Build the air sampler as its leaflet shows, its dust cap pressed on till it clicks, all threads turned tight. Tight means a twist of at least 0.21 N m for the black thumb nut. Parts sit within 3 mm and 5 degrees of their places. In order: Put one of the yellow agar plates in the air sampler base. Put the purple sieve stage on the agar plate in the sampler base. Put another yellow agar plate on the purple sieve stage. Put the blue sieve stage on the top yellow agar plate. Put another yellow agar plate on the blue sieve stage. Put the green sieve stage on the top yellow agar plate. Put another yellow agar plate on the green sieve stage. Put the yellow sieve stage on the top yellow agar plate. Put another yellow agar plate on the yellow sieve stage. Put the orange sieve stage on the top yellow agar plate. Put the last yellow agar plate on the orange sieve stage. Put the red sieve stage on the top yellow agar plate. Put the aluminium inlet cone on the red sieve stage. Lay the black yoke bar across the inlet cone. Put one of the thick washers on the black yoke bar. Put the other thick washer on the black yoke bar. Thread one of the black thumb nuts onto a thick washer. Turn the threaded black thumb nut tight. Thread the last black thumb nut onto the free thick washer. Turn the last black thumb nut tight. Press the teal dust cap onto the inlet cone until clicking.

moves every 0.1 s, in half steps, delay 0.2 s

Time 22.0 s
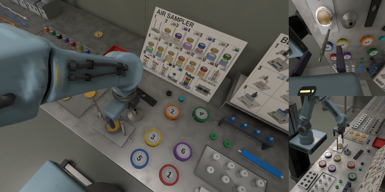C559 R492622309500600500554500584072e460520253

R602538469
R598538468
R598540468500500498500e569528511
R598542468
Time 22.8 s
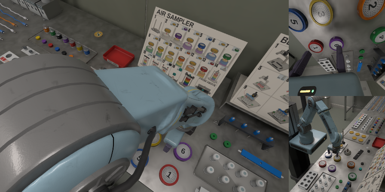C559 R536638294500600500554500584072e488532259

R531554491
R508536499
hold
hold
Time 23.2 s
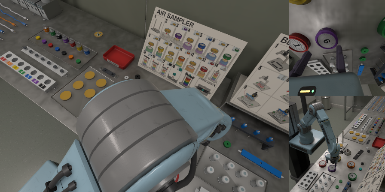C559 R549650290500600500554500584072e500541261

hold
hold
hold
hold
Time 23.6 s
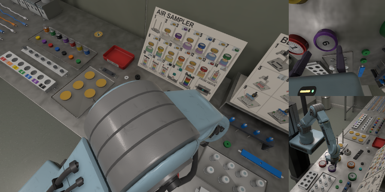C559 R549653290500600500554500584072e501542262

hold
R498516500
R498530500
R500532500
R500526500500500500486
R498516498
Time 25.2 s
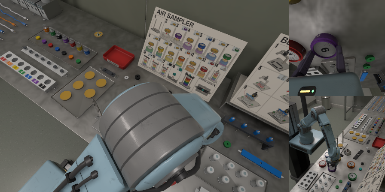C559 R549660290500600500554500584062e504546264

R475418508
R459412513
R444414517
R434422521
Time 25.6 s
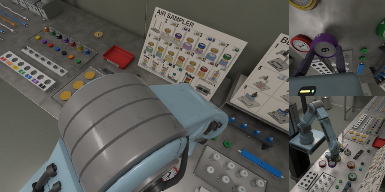C559 R545645291500600500554500584062e497538261

R431426523
R429432524
R425434526
R421436525
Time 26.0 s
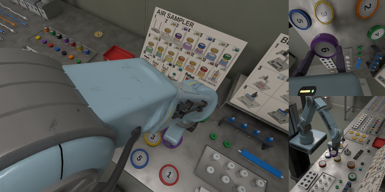C559 R531628296501600500554500584062e481527257

R419438525
R421440527
R417442528
R415448528
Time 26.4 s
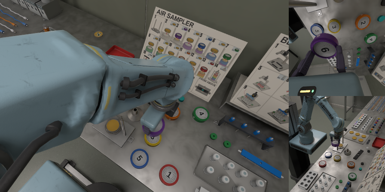C559 R513614302500600500554500584062e468521251

R415454528
R410466531
R406482531
R417518528
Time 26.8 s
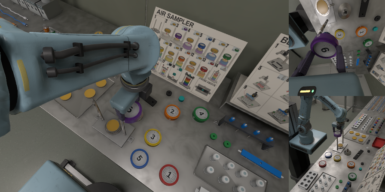C559 R497604307501600500554500584062e458517245

R433554523
R460582515
R481598507e520518547
R496600501
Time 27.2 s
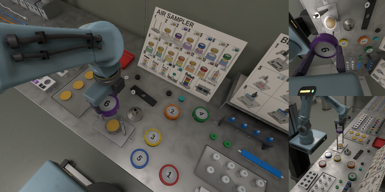C559 R478610314501600500554500584062e453517246

R502602498
R500602500
R502594500
R502570500
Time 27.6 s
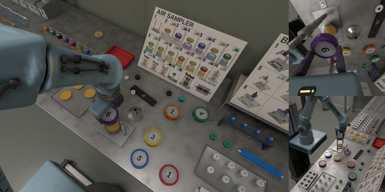C559 R476632314500600500554500584062e458521258

R500544500
R500522498
hold
hold
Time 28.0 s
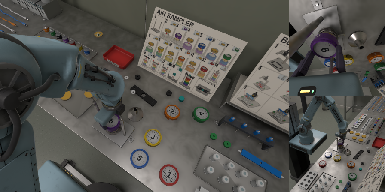C559 R477646314500600500554500584062e462528269

hold
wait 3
R500512502
R500524502
R500530502
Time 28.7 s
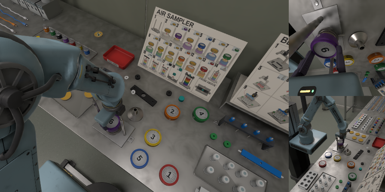C559 R477646314500600500554500584062e462528270

R500528500
R500522500
R500516500
R500508498
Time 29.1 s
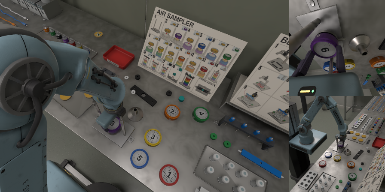C559 R477653314500600500554500584062e463531274

hold
hold
R500502500500500500510
R500502500500500500508
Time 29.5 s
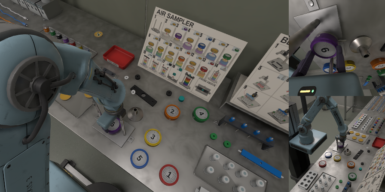C559 R477654314500600500554500584062e464532276

hold
hold
R500500502
R502496502
R502484502
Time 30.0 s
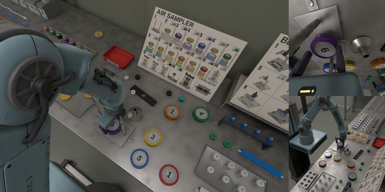C559 R477654314500600500554500584070e464532276

R500468502
R500444502
R500416500
R498398500
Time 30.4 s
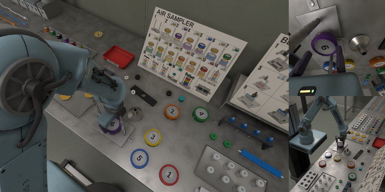C559 R477651315500600500554500584070e463530273

R496390503
R492394511500500500494
R481398521
R466416540
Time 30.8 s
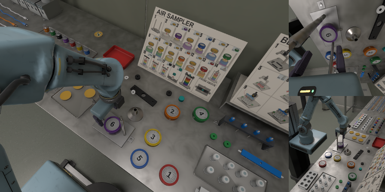C559 R477633315500600500554500584070e458522259

R449442563
R438476579
R432512582
R432536582
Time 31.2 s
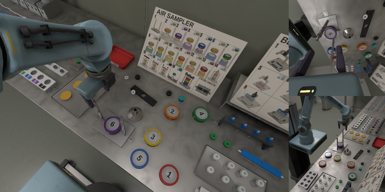C559 R470611324500600500554500584064e453519254

R434552580e492540578
R440562570
R447574563
R454586554
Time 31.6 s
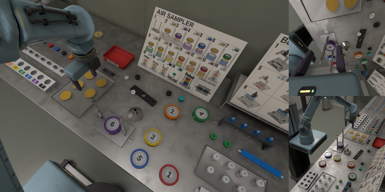C559 R457615339500600499554500584064e450526270

R463596545
R475602532
R483606521
R490596512
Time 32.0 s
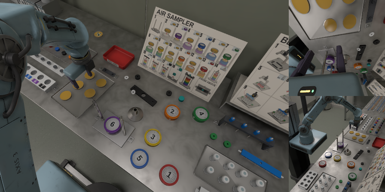C559 R445635353500600499554500584064e447537286

R497568505
R500540500
R502516500
hold
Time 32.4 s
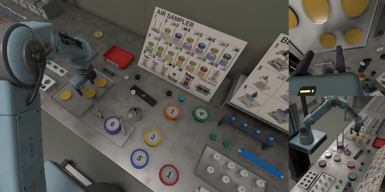C559 R443654356500600500554500584064e446548296

hold
hold
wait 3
R500514500
R500530500
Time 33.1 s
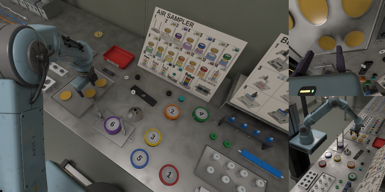C559 R443656356500600500554500584064e446549297

R500534500
R500526500500500500488
R498516498
R498506498
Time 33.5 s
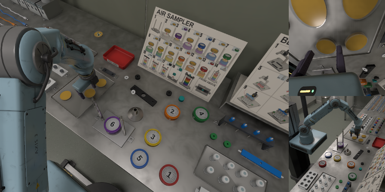C559 R443661356500600500554500584064e446551299

hold
hold
R500484500500500500496
R500462500
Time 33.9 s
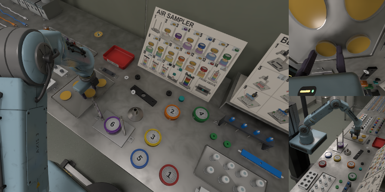C559 R443663356500600500554500584055e445552300

R500430498
R500408498e509452458
R507398491e512448451
R516402483
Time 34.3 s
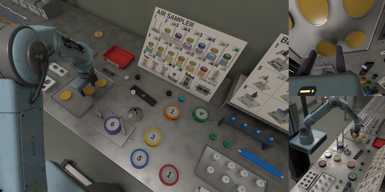C559 R443655356500600500554500584055e445548296

R523406470
R532410458
R540418449
R547424442
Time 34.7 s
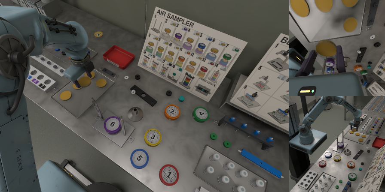C559 R446633352500600500553500584055e447536284

R553434437
R554440435
R557446428
R561456423
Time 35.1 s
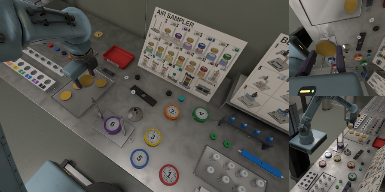C559 R455616340500600500553500585055e450525268

R565478423
R563508425
R549548441
R532582460
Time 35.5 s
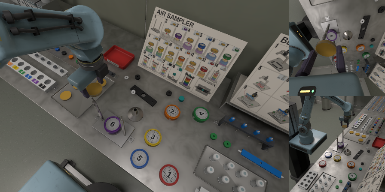C559 R467607325500600500554500584055e452518252

R517600481
R507602493
R502604498
R500596500
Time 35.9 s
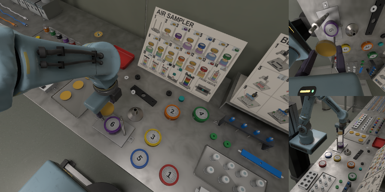C559 R476623314500600500554500584055e456519254

R500574500
R500546500
R500522500
R500506500
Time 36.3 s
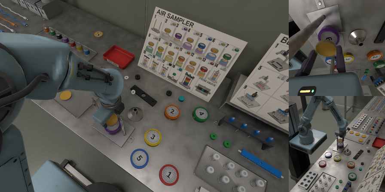C559 R476643313500600500554500584055e460526267

hold
hold
hold
hold
hold
